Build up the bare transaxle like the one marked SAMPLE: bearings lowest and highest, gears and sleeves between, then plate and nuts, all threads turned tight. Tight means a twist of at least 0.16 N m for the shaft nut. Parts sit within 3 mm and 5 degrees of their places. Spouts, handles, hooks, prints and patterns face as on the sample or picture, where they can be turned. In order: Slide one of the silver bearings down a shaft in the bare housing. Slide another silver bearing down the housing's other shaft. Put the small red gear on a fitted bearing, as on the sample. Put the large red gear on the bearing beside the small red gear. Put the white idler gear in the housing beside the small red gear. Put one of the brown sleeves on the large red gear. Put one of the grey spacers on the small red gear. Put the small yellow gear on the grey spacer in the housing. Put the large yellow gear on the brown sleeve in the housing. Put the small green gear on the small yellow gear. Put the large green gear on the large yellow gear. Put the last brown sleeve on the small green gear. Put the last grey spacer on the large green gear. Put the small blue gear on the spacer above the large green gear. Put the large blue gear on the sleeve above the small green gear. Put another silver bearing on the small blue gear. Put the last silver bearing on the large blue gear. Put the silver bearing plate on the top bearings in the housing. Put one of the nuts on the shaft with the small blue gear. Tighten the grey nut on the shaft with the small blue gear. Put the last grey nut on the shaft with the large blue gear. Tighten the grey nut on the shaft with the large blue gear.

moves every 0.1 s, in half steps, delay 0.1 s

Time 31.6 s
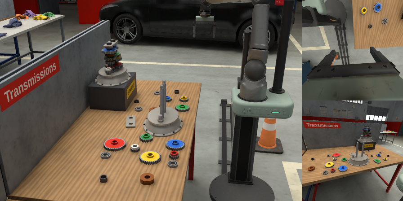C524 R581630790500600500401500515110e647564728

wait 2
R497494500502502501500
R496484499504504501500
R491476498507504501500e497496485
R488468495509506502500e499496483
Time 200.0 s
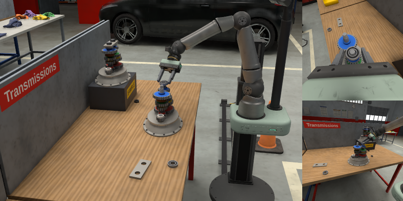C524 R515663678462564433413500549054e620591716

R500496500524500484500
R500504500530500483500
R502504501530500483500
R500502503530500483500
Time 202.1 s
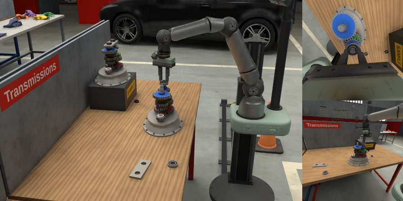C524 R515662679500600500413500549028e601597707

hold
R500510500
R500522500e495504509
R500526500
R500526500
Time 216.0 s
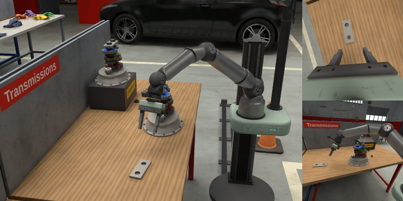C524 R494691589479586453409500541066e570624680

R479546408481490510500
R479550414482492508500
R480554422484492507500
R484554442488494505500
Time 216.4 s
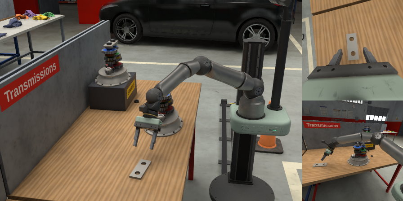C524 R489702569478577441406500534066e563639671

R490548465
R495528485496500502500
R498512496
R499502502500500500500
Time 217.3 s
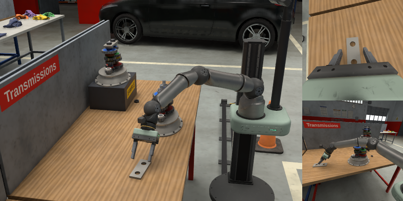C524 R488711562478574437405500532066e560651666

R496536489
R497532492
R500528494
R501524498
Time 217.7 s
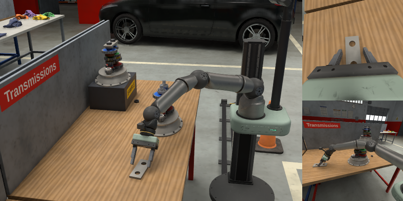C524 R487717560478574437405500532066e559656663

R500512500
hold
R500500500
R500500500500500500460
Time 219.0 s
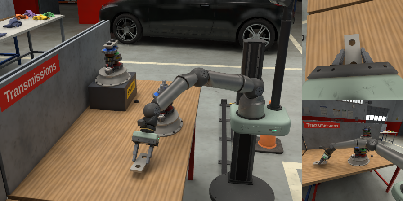C524 R488711563479574437405500532051e560650666

R521428574501496498500
R523432578
R522432579501496498500e519440577
R522434579503496500500e521446574
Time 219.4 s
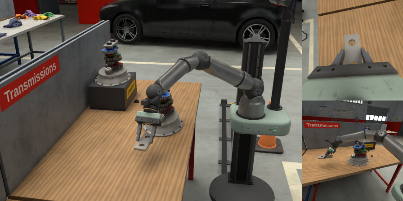C524 R492695578480575437405500530051e563633682

R522434579503496500500
R523432578501496498500
R520434581501496498500
R522436582501496498500
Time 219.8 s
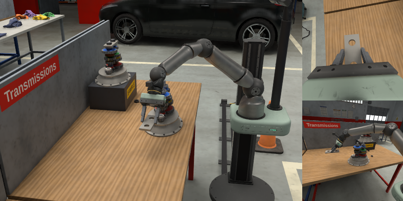C524 R497680596482576437404499527051e569621698

R523438583
R521442586501496498500
R520446588
R520452591498496499500
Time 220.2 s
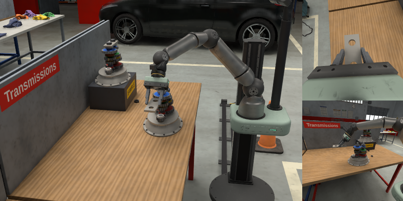C524 R502666615483576438403499525051e578612711

R522456595497494500500e542482565
R522462598e542486565
R522468598498496499500e544486559
R522476600497496500500e546488557
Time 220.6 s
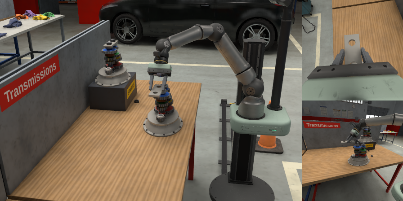C524 R506657635485576437403499522051e589607725

R521484602497496500500
R521492602497496500500
R519500595497494500500
R515512571
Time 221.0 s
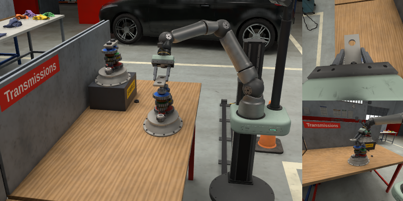C524 R511653657486575435402500520051e599605737

R509520542
R503514518
R499504507
hold
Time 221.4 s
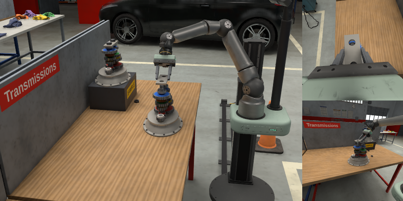C524 R513657668488574434402500518051e603606743

hold
R500514500
R500528500
R500532500
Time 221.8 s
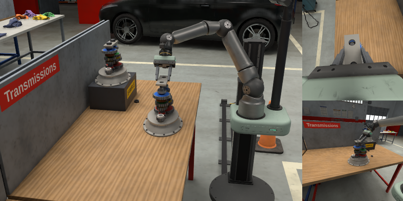C524 R513659668488575434402500518051e603606743

R500530500
R500526500
R500522500500500500510
R502512501500500500509
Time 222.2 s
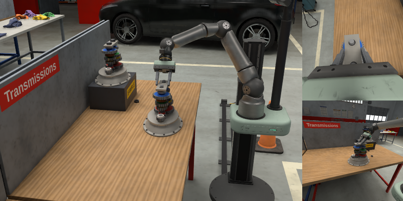C524 R513665668488574434402500518051e601608745

R500504500
hold
hold
hold
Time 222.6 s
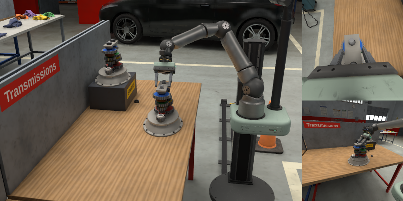C524 R513666668488574434402500518060e601608745

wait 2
R502476501
R502452507
R504448532508498499500
R506460563515496497484
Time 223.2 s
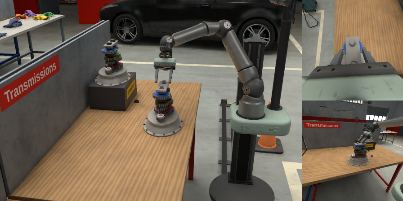C524 R514660670488575435402500518060e603607744

R509494584522496495500
R507530596528496495500e516486485
R503554592528496495500
R500562587528498495500
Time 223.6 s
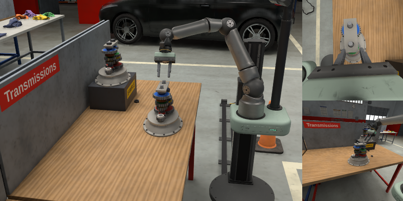C524 R515661689492586449401500515044e607603742

R496572581528498495500
R496580573530496496500
R495584570528496498500
R497584568527498497500
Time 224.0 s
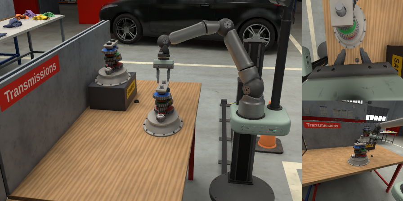C524 R514678706496595469401500512044e604605742

R497582568530498496500
R494582569530496496500e473516503
R495582564528498498500e471520507
R496582557525498498500
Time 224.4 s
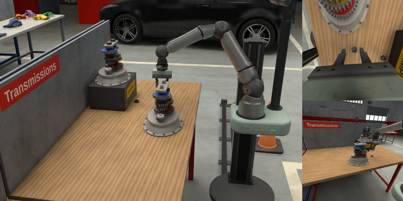C524 R513696722499599489401500510044e599608743

R499570536517498499500
R499556520
R499532507503500500500
R500512500
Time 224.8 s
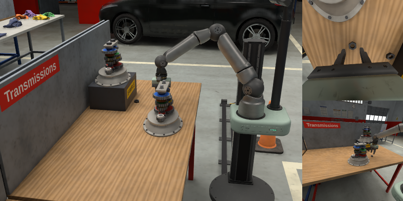C524 R513711729500600499400500509044e593612744

hold
hold
hold
hold
R500516500
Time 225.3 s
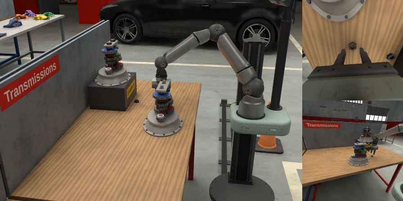C524 R513711729500600500400500509044e593613744

R500532500
R500540500
R502538501
R500532500
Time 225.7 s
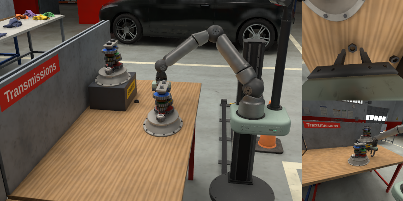C524 R513717729500600500400500509044e590615744

R500524500500502500460
R500512500500502500460
R500504500500500500464
hold
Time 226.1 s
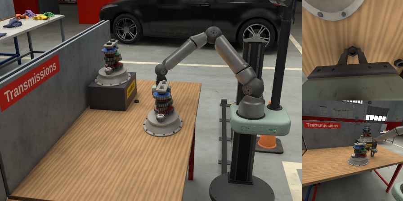C524 R513722729500600500401500510029e588616745

R500498500
R501476498500498500500e511492502
R500446494502490501500e523482498
R500420482502470501500
R500408466500448500500
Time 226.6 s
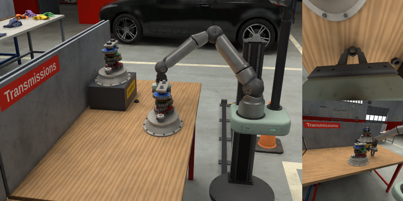C524 R513716728500600500400500506029e591614745

R501410456498432499500
R500416450498424499500
R500418448500422500500e511492499
R501414446500422500500
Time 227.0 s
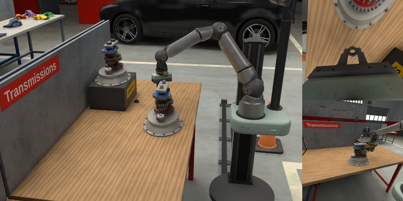C524 R513697719500600500409500459029e596610742

R501412446498422499500
R501410446498422499500
R501410446500422500500
R501412443500422500500
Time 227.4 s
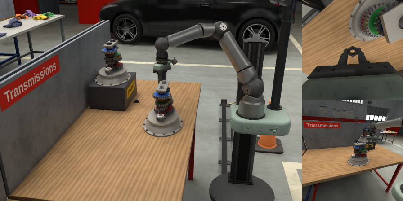C524 R513677707500600500448500414029e597608741

R501422438500422500500e476510488
R502436433500422500500
R506456426500422500500
R507472421500426500500
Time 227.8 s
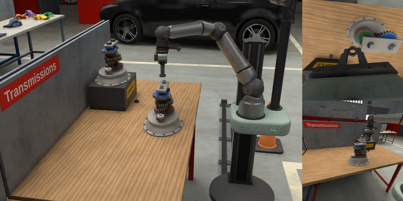C524 R514659694500600500506500400029e593609738

R504498437498444499500
R503516460498466499500
R503516481500484500500
hold
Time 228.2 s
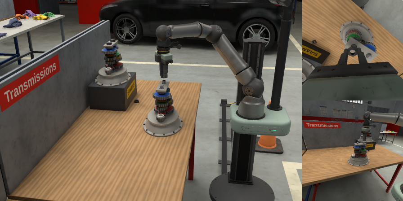C524 R515658680501600500548500412029e587612734

hold
hold
R500510500
R500520500
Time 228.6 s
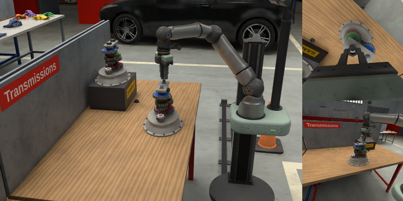C524 R515659679500600500549500413029e586612734

R500522500
R500516500
R500514500
R500510500500508500500
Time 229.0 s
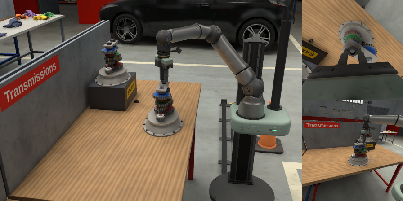C524 R515663679500600500549500413029e586613735

R500506500500546500500e507490495
R500506500500588500500
R498506499500606500500
R498506499500610500500
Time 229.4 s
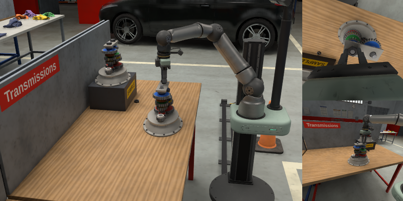C524 R515663679500600500507500400029e588610733

R498506499500610500500e522476471
R498506499500610500500
R498506499500610500500
R498506499500610500500e518482470
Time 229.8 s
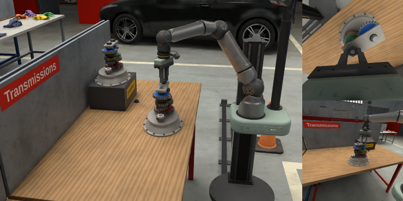C524 R515663679500600500431500428029e593604726

R498506499500610500500
R498506499500612500500
R498506499500612500500e511490475
R498506499500610500500
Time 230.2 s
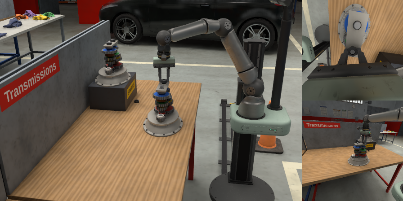C524 R515664679500600500400500504029e597600719

R498506499500610500500
R498506499500610500500
R498506499500610500500e506494481
R498506499501610498500
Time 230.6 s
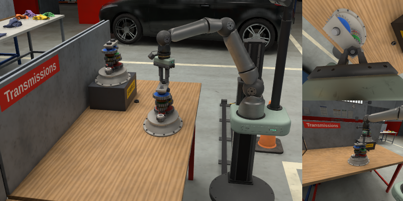C524 R515664679500600500436500577029e599598713

R498506499500610500500
R498506499500610500500
R498506499501610498500e502498486
R498506499500612500500
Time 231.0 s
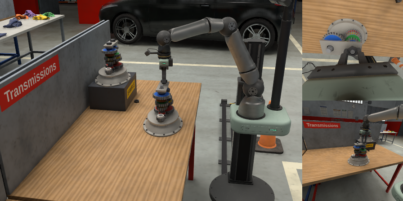C524 R515664680499600500514500599029e601597709

R498506499500612500500
R498506499501610498500
R498506499500610500500e501500490
R498506499500610500500
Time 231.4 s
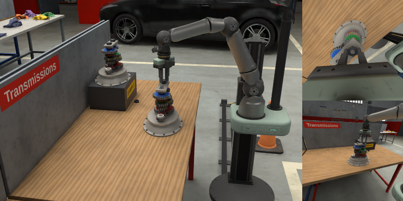C524 R515664680500600500583500556029e602596705

R498506499498610499500
R498506499500610500500
R498506499500610500500
R498506499498612499500e499500492
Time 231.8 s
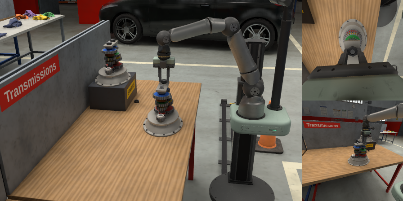C524 R515664680500600500597500476029e602596703

R498506499500612500500
R498506499500602500500
R498506499498564499500
R498506499500524500500
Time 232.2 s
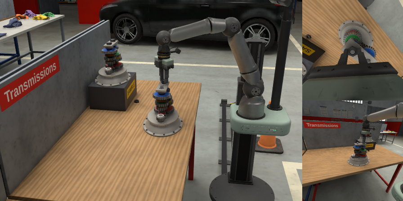C524 R515664680500600500553500415029e603596700

hold
hold
R500500500
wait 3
R500500500500500500512
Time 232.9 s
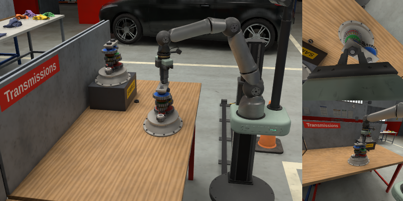C524 R515664680500600500549500413029e603596700

hold
hold
hold
R500500500500496500500
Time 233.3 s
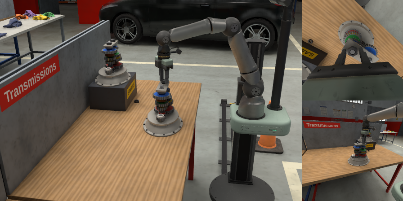C524 R515664680500600500549500413041e603596700

R498502499500462500500
R498504499500418500500
R500504500500396500500
R500502500498392499500
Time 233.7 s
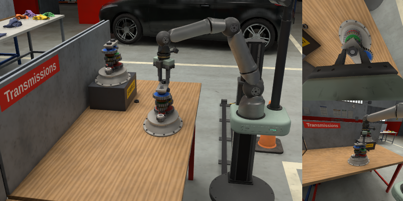C524 R515664679500600500580500440041e603596700

R500500500498392499500e496502517
R500500500500392500500
R502500501500390500500
R500500500500390500500
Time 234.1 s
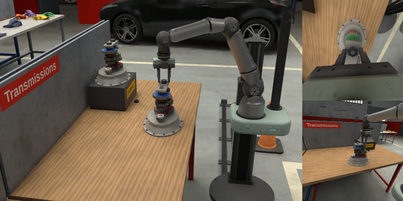C524 R515664679500600500598500519041e602596703

R499500502500392500500e496502517
R500500500500392500500
R500500500500390500500
R501500498500390500500
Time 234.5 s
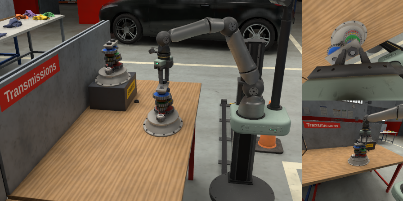C524 R515664680500600500551500586041e601596706

R500500500498392499500e493506520
R500500500500392500500
R500500500500392500500
R501500498500392500500e492506519
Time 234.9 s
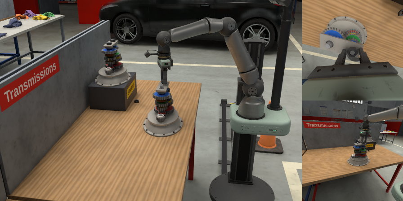C524 R515664679499600500471500596041e601597710

R499500502500392500500
R499500502500390500500
R501500498500390500500e489508525
R500500500500392500500
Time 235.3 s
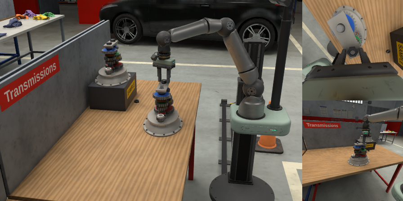C524 R515664679500600500409500542041e599599714

R499500502500392500500
R498500499500392500500
R500500500500392500500e485514530
R500500500500390500500
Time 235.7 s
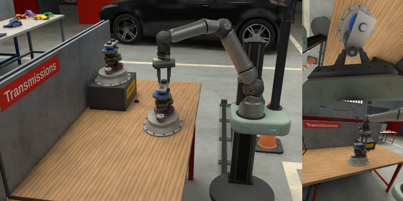C524 R515664679500600500408500461041e596601719

R502500501500390500500
R501500498500392500500e483520533
R500500500500392500500
R499500502498392499500
